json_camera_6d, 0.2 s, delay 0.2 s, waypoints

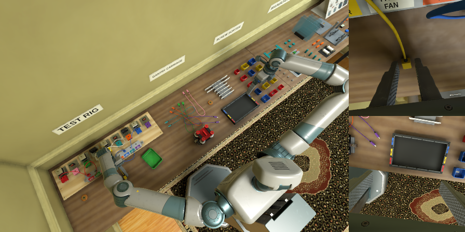R 518 -184 1119, 0 40 92, 81 -54 24, 128. L -361 433 1262, 33 74 58, 80 -55 24, 31. Base. Camera 1353, 0 -40 -92
{"right": {"position": [0.518, -0.184, 1.119], "rotation": [-0.590, -0.739, 0.326, 0.808, -0.540, 0.237], "gripper": 0.128}, "left": {"position": [-0.361, 0.433, 1.262], "rotation": [-0.491, -0.387, 0.780, 0.804, -0.546, 0.235], "gripper": 0.031}, "base": [0.000, 0.000, 0.000]}

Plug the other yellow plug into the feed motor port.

{"right": {"position": [0.518, -0.184, 1.118], "rotation": [-0.590, -0.739, 0.325, 0.808, -0.540, 0.237], "gripper": 0.128}, "left": {"position": [-0.360, 0.435, 1.264], "rotation": [-0.498, -0.393, 0.773, 0.805, -0.541, 0.244], "gripper": 0.031}, "base": [0.000, 0.000, 0.000]}
